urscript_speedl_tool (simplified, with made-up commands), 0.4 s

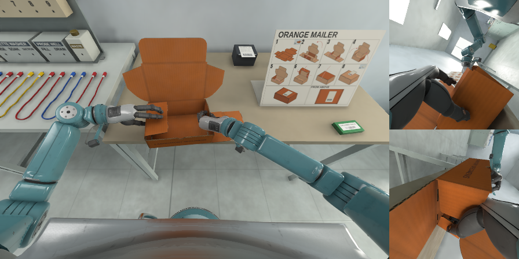R 52 454 371, -1 46 89, -100 -1 -1, 0, tips 13 38 124, 21 50 124, 4 52 125. L -159 407 310, 62 72 31, -76 65 3, 77, tips 14 -3 126, 20 -91 128, 4 -98 126. Base. Head 1 57. Camera 501, 0 84 55, 100 0 0

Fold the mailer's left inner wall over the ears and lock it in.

right: speedl(in_tool([0.002, 0.000, 0.000, 0.00, 0.00, 0.00]), a=5)
right: rq_move(255)
right: set_thumb([0.009, 0.041, -0.031])
right: set_index([-0.002, -0.030, -0.018])
right: set_middle([0.001, -0.014, -0.009])
left: speedl(in_tool([0.001, 0.013, 0.003, -0.07, 0.01, 0.00]), a=5)
left: rq_move(57)
left: set_thumb([0.002, -0.003, 0.001])
left: set_index([0.000, 0.000, 0.000])
left: set_middle([0.000, 0.000, 0.000])
set_base([0.000, 0.000, 0.000])
set_head([0.00, 0.00])
